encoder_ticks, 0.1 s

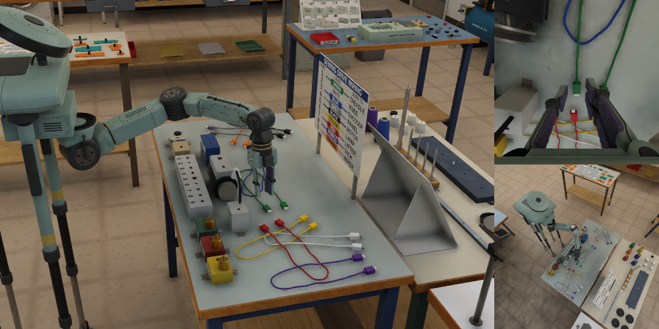R joints -24 106 90 74 -107 -88 21, 816 -180 69, 4 -11 -99, 95 31 0, 31. Torso joints 578. Base. Camera 448 -1752 1060, 17 86 -49, 98 -19 1
1779,3251,3067,2895,826,1044,2282,31,578,0,0,2048

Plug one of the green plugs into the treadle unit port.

1796,3227,3082,2894,853,1061,2273,31,578,0,0,2048
